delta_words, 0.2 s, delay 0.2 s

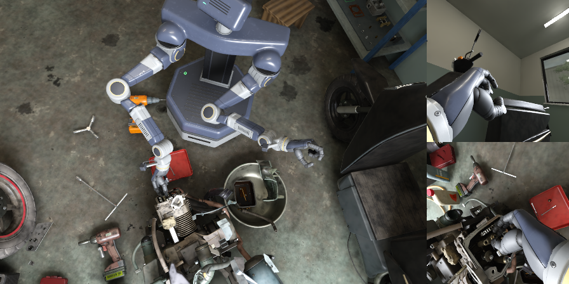R -81 1298 250, 40 43 -81, -56 82 16, 14, tips 14 33 124, 24 62 125, 7 62 126, -10 40 65, -21 39 58. L 511 964 315, 57 -4 -82, -40 86 -32, 12, tips 18 -28 106, 17 -66 108, 6 -43 74, -10 -40 66, -22 -39 60. Base. Camera 1641, 10 92 37, 99 -11 0

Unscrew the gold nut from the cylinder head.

R right 1 near 2 open 3t501497501i500502501m500500500r500501501l500500502 L right 0 open 1t500500500i500500500m500499499r500500500l500500500 B500500500
